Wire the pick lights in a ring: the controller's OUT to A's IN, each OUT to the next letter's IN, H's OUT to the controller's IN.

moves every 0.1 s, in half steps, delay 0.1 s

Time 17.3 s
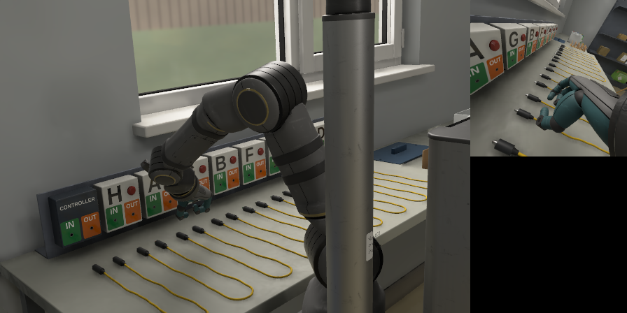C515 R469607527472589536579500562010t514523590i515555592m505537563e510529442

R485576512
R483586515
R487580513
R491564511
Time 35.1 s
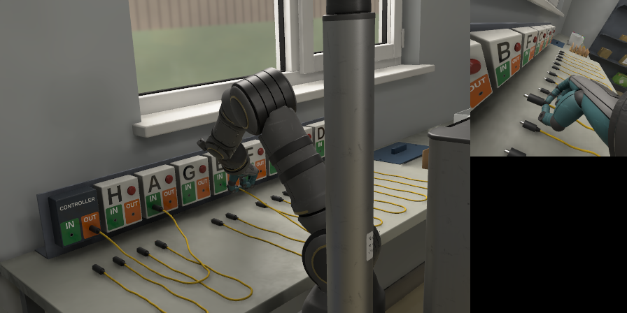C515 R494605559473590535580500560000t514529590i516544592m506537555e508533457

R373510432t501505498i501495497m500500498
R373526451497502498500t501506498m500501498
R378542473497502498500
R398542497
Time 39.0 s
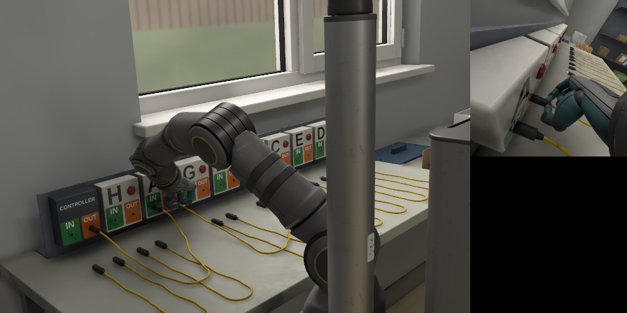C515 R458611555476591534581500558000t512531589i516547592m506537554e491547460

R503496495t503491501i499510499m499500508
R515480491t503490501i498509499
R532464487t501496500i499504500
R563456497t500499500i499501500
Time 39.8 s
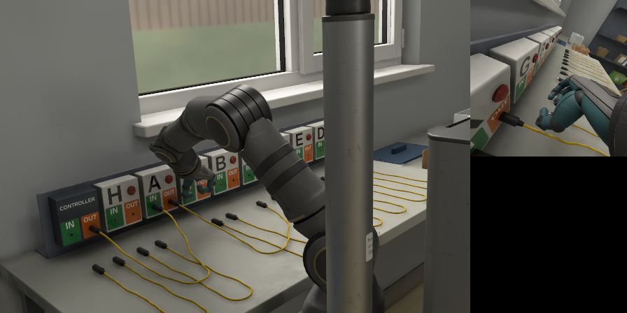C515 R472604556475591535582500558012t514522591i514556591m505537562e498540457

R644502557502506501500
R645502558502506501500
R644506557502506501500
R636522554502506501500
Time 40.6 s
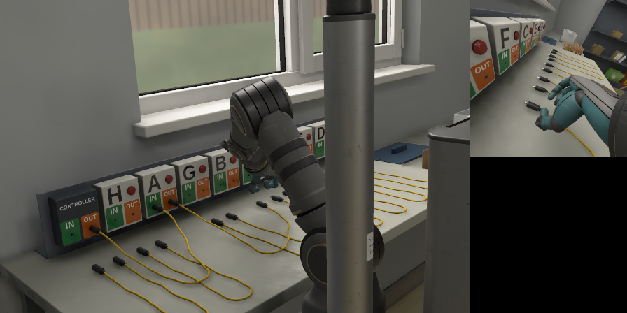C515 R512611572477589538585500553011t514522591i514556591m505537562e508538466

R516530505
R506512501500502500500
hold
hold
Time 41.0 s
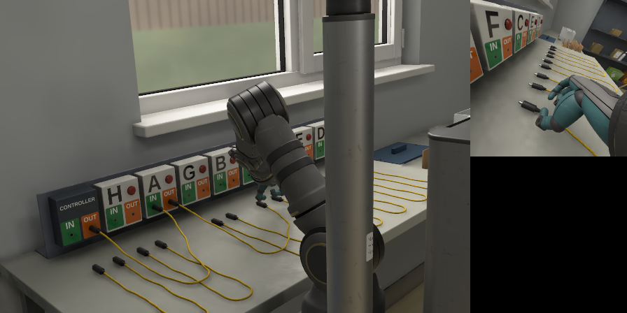C515 R515616573477589539586500551011t514522591i514556591m505537562e507540469

hold
hold
hold
R497500501
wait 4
R498512503
R496522507
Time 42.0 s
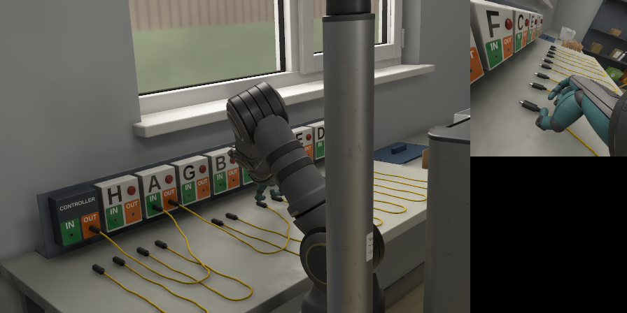C515 R515616573477589539586500551011t514522591i514556591m505537562e506541469

R494532510
R494536510t500502500i500498500
R495532508t500505500i500495500
R497526505
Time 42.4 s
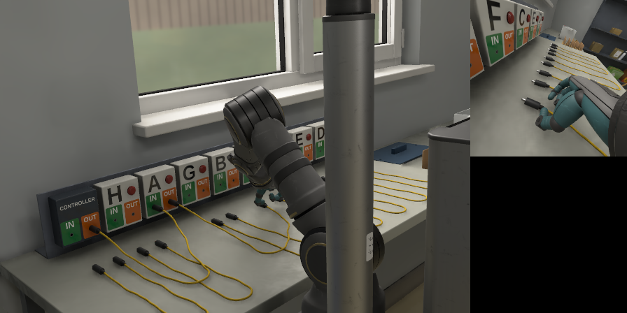C515 R514620574477589539586500551011t514523591i514556591m505537562e505543471

R498516503i500495500
Ri500495500
Rt500501500i501495500
R500502500t500501500i501495500
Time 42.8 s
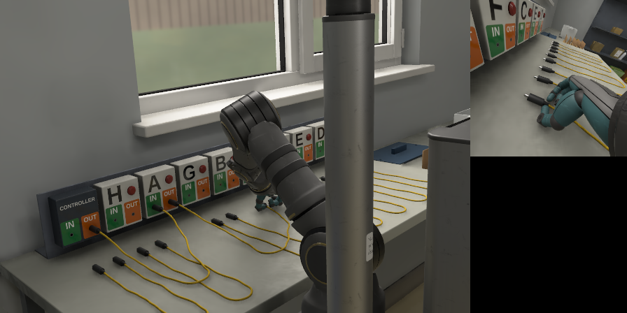C515 R513623575477589539586500551003t515527591i515550592m505537562e503545472

Rt500502500i501495500
Rt500503500i500495500
Rt500504500i500495500
Rt500502498i500498498
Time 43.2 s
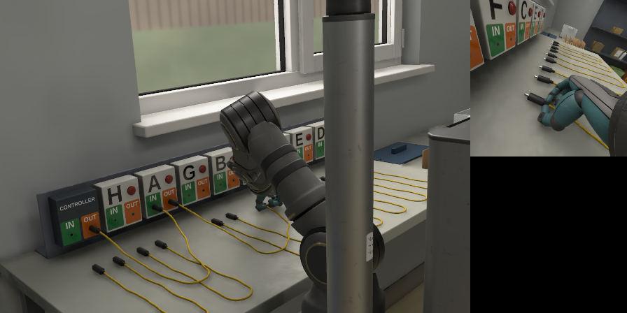C515 R513623575477589539586500551000t515529591i516546592m505537562e503545472

R500498500t501507496i502493495m500500498
R500482500500498500500t501511494i502489493m500500497
R500460500t501509496i501492495
R497426501498496499500t501505498i500495498m500500497
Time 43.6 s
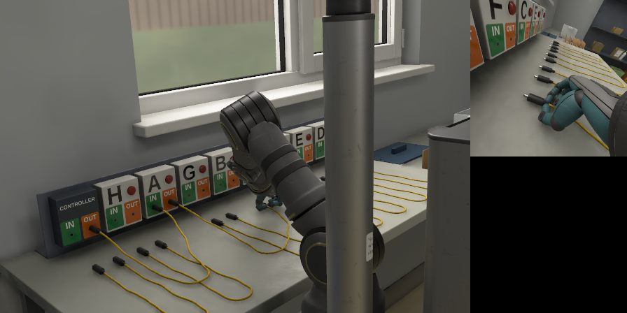C515 R513623575477589539586500551000t515530590i517544591m505537561e503544472

R490402501497494498500t501505498
R463404498497492498500m500500497
R434426499497492498500e515480483
R411474506497490498500e491506504
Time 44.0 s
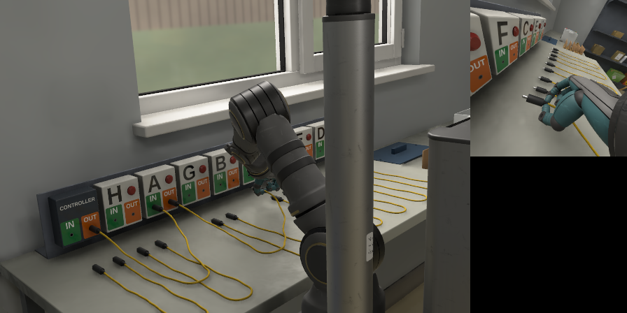C515 R512611575477590538584500554000t514530590i517544592m505537558e508540469

R403514519497492498500m501500498
R415532530496492500500
R432532533496494500500t501507497i500494496m500500498
R458520526t501508496i500493495m500500498
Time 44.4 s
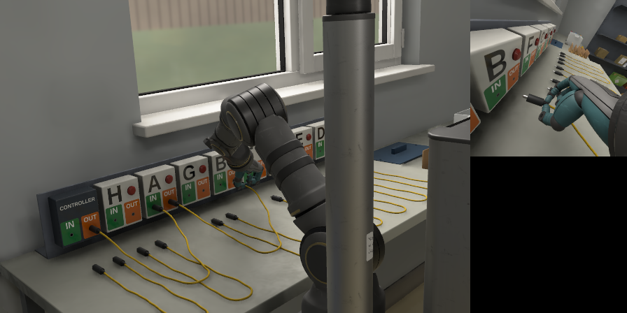C515 R499609576476591535582500557000t514530590i517544592m506537555e505542470

Rt501509496i501492495m500501498
Rt502510495i502491494
Rt501506497i501494496
Rt501505498i501495497
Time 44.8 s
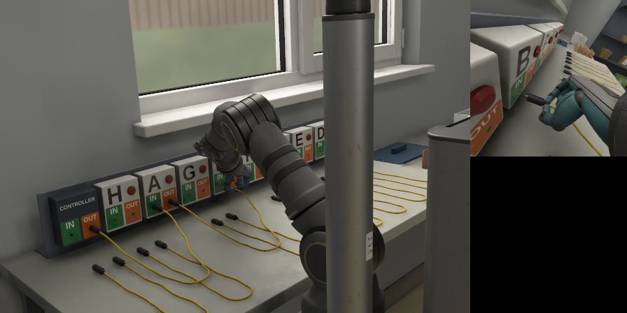C515 R493612579476591533581500559000t514530590i516544592m506538553e503546474

hold
hold
R501496503
R499494506
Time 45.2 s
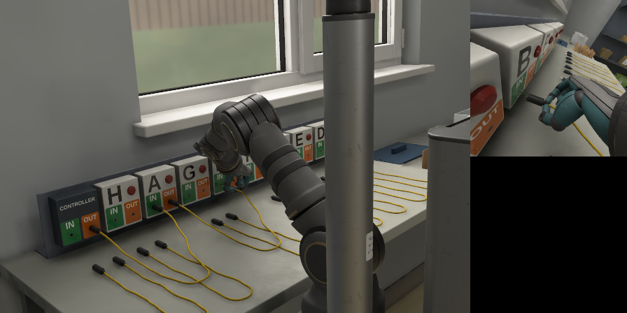C515 R493612579476591533581500559000t514530590i516544592m506538553e503546474

R496492507
R493494507
R492496509
R492498509
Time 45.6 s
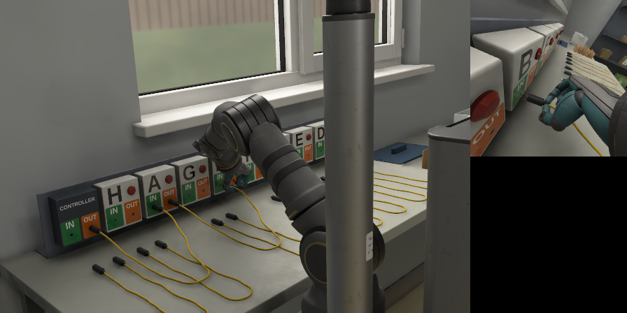C515 R493611580476591533581500559000t514530590i516544592m506538553e503546474

R491502511
R489502510
R485502512
R482502514i501494497
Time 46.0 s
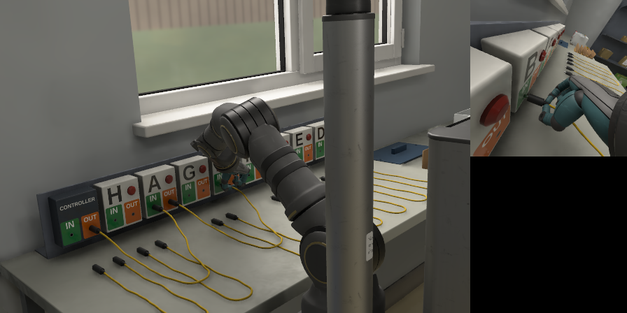C515 R491611582476591533581500559000t514530590i516544592m506538553e503548476

R478502517t502507497i501493496
R476502516t503508496i502492495
R477500514t503509496i502490495
Rt503509496i502489493
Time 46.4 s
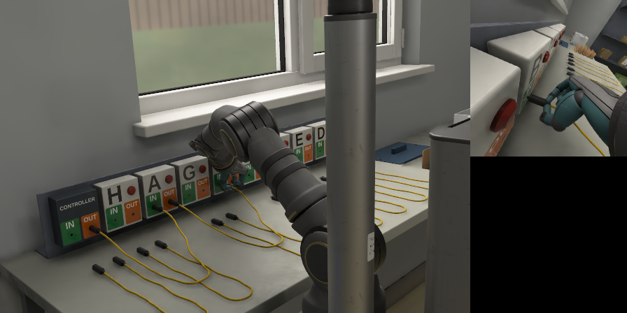C515 R490611583476591533582500558000t512531589i515545592m506538553e502550477

Rt505510496i503488492
hold
hold
hold
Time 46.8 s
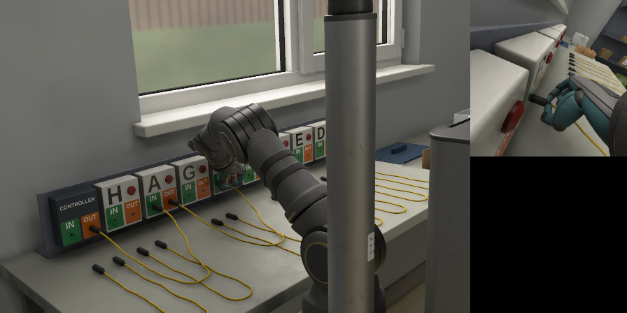C515 R489611584476591533581500558000t512532589i515546592m506538553e502551478

R492500502t504508497i502490494
R495500497t504501499i501498497m500499504
R499500494t503494501i499507499m500498507
R503496492t502491502i498510499m500499506
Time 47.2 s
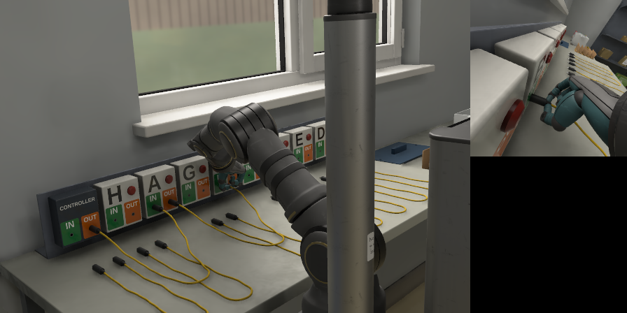C515 R489611583476591533581500558000t513531589i516547592m506537555e502550478

R512480489t502490503i498510500m500500505
R529464488t501493501i499506500m500501504
R562456499t501498500i500502500
R596462516502498501500
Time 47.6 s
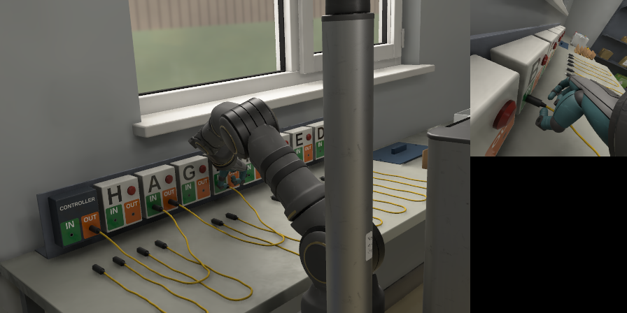C515 R492607582475591533581500559012t514522591i514557591m506537562e504546475

R624476535t500501500i500499500
R637488548
R642498556502498501500
R645502558503498502500
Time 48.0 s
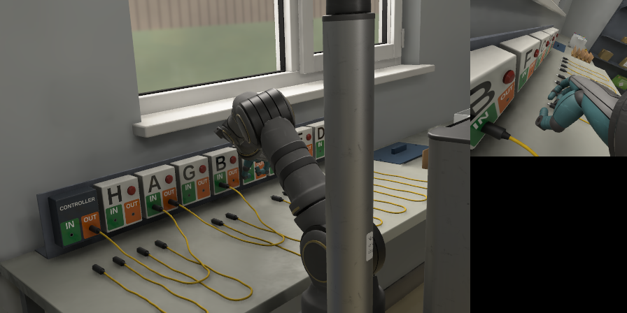C515 R511604588475591534580500560011t515523591i514556591m506537562e512544479

R647502559
R645506558503498502500
R638520555504498500500
R625538550
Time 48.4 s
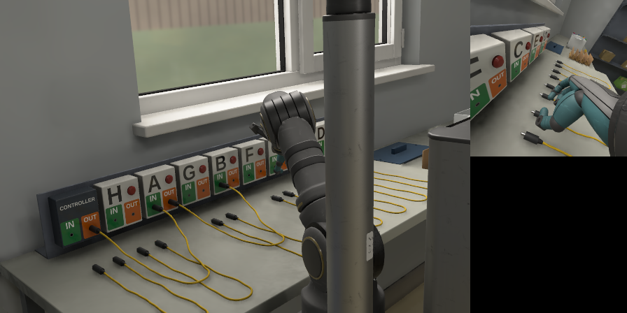C515 R531605596473590534580500560011t515523591i514556591m506537562e520547484

R595556536503498502500
R565564524503498502500
R535550512
R516530505
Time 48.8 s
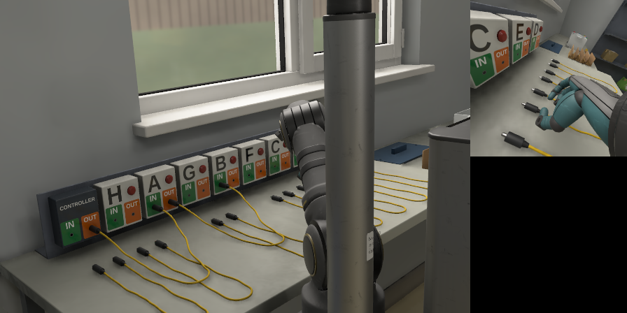C515 R545613601472589536579500561011t515523591i514556591m506537562e529552491

R503512502
hold
hold
hold
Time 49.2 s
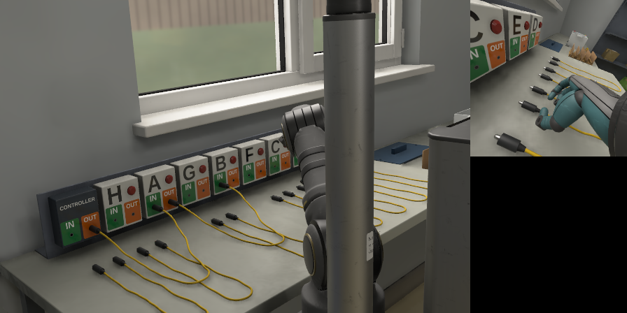C515 R546615602472589536579500561011t515523591i514556591m506537562e530554492

R495510504
R491522506
R490534508500498500500
R491536506t500502500i500497500
R494534506t500504500i501495500
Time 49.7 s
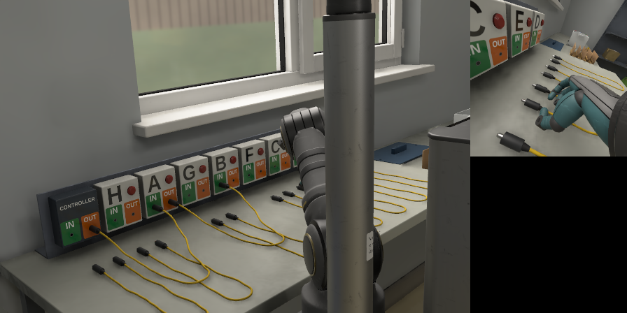C515 R545619603472589536579500562011t515523591i514556591m506537562e530556493

R495526504t500504500
R498516503t500504500i501495500
Ri500495500
R500502500i500495500
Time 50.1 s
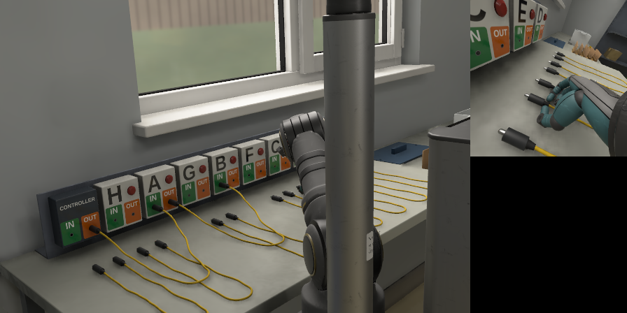C515 R544623603472589536578500562004t515527591i515550592m506537562e529558494

Rt500502500i500495500
Rt500503500i501495500
Rt500504500i500497500
R500500500t500502498i500498498
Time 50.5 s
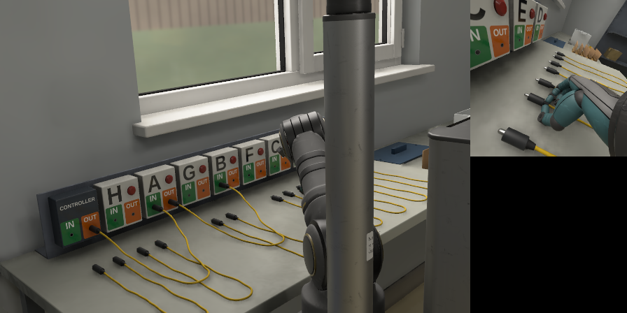C515 R545623603472589536578500562000t515529591i516545592m506537562e529558494

Rt501506496i501495496m500500498
R500498500t501511494i502489493m500500497
R500480500t501512494
R498456499t501508497i502492497m500500497
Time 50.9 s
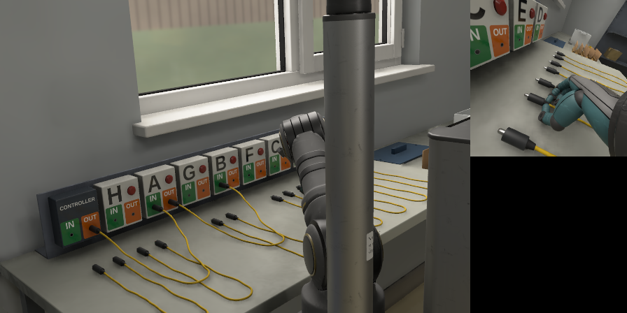C515 R545623603472589536578500562000t515530590i516544591m506537560e529558494

R493424496t500505498i500495498m500500497
R481400488498502499500
R455400470m500500497
R425418451497504498500t502505498
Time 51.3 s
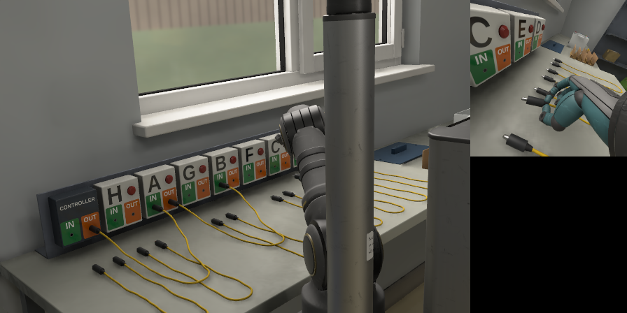C515 R543612603472589536579500562000t513530590i516544592m506537557e529555492

R400450433
R385474423497502498500m500500498
R376496423497502498500t501507497i501494496m500500498e436456436
R372510429497502498500t502508496i502493495m500500498e438472445
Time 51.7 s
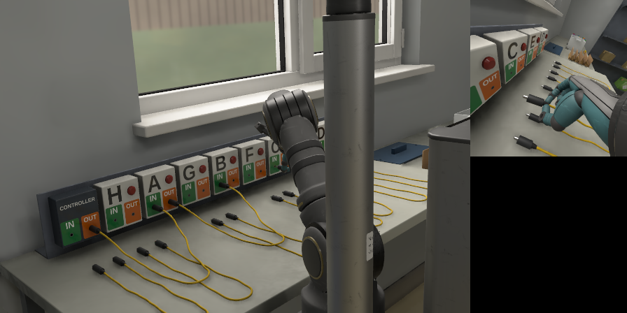C515 R529604593473590535580500561000t514530591i516544592m506537555e521546484

R374528449497504498500t502509496i502492495m500501498
R380540472497504498500t502508497i501493496
R398542497t501505498i499495498
R422532512
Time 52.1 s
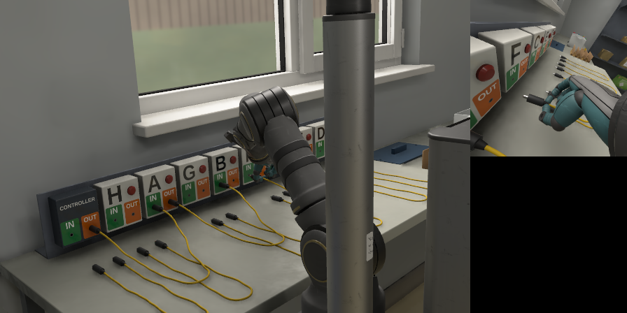C515 R510608585475591534581500559000t514530590i516544592m506538553e512543477

R450520516498500499500i501495497
hold
hold
hold
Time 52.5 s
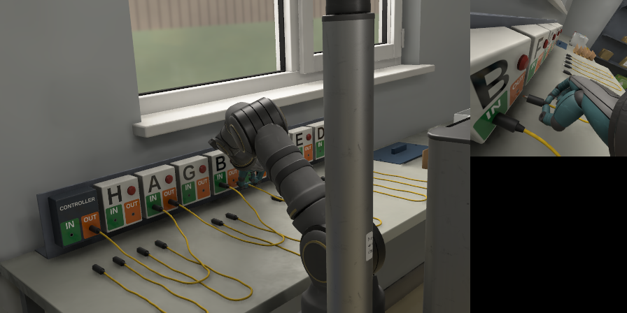C515 R502611587476591533581500559000t514530591i516544592m506538552e507548479

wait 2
R501496503
R501494506
R500494507
R500494507
